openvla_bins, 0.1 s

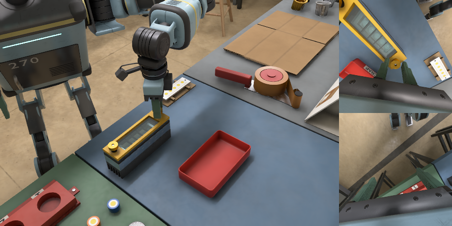R -484 19 861, 5 75 66, 91 -30 27, 110. L -32 -11 938, 5 75 66, 8 -66 75, 34. Base. Camera 715, -5 -75 -66

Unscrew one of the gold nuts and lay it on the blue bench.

128 128 128 128 128 128 255 128 128 128 130 160 156 79 128 128 128
